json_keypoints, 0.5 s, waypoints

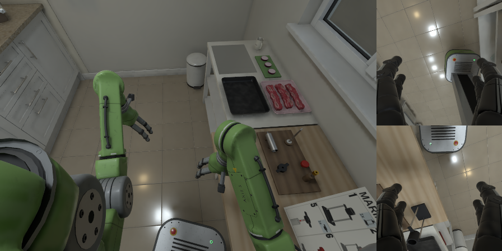R 318 -44 236, 0 0 -100, 0 100 0, 126, tips 18 -73 147, 18 73 147, -18 73 147, -18 -73 147. L 418 326 237, 0 0 -100, 0 -100 0, 126, tips 18 73 147, 18 -73 147, -18 -73 147, -18 73 147. Base. Camera 101 16 831, 55 13 -82, 22 -97 0
{"right": {"points": [318.0, -44.1, 356.1, 317.8, -117.3, 236.2, 317.8, 28.8, 236.1], "thumb": [18.4, -72.9, 146.8], "index": [18.4, 72.7, 146.9], "middle": [-18.4, 72.7, 146.9], "ring": [-18.4, -72.7, 146.9]}, "left": {"points": [418.5, 325.5, 357.2, 418.3, 252.6, 237.1, 418.5, 398.7, 237.2], "thumb": [18.4, 72.7, 146.7], "index": [18.4, -72.7, 146.8], "middle": [-18.4, -72.7, 146.8], "ring": [-18.4, 72.7, 146.8]}, "base": [0.0, 0.0, 0.000]}

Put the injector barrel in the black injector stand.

{"right": {"points": [391.6, -117.1, 336.7, 398.1, -173.3, 216.9, 386.7, -61.6, 216.5], "thumb": [18.4, -56.2, 146.9], "index": [18.4, 50.5, 147.0], "middle": [-18.4, 50.5, 147.0], "ring": [-18.4, -50.5, 147.1]}, "left": {"points": [440.5, 312.8, 358.6, 440.5, 257.0, 238.5, 440.6, 368.9, 238.6], "thumb": [18.4, 56.1, 146.9], "index": [18.4, -50.1, 146.9], "middle": [-18.4, -50.1, 146.9], "ring": [-18.4, 50.1, 146.9]}, "base": [0.0, -0.2, 0.000]}
